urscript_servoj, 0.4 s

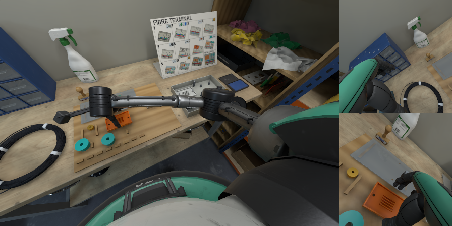R joints 59 10 -76 105 23 -94 72, 415 110 955, -1 0 -100, 99 16 -1, 75, tips 15 2 124, 24 92 126, 6 92 126, -10 40 66, -22 39 60. L joints 93 86 -41 117 89 -105 37, 361 378 1301, 0 -1 -100, -99 -16 0, 96, tips 15 12 123, 21 -106 124, 4 -106 125, -13 -107 122, -28 -104 102. Torso joints 319. Base. Head -18 52. Camera 95 -22 1364, 54 -19 -82, -30 -95 2
servoj([1.0343, 0.1667, -1.3238, 1.8288, 0.4013, -1.6472, 1.2569]) # right
rq_move(55) # right
set_thumb([0.015, 0.002, 0.124]) # right
set_index([0.024, 0.092, 0.126]) # right
set_middle([0.006, 0.092, 0.126]) # right
set_ring([-0.010, 0.040, 0.066]) # right
set_little([-0.022, 0.039, 0.060]) # right
servoj([1.6303, 1.5023, -0.7109, 2.0367, 1.5521, -1.8362, 0.6391]) # left
rq_move(0) # left
set_thumb([0.015, 0.012, 0.123]) # left
set_index([0.021, -0.106, 0.124]) # left
set_middle([0.004, -0.106, 0.125]) # left
set_ring([-0.013, -0.107, 0.122]) # left
set_little([-0.028, -0.104, 0.102]) # left
set_torso([0.319])
set_base([0.000, 0.000, 0.0000])
set_head([-0.3074, 0.9065])

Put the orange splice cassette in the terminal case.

servoj([0.9994, 0.1667, -1.3540, 1.8004, 0.3586, -1.6120, 1.2793]) # right
set_ring([-0.010, 0.040, 0.065]) # right
set_little([-0.021, 0.039, 0.060]) # right
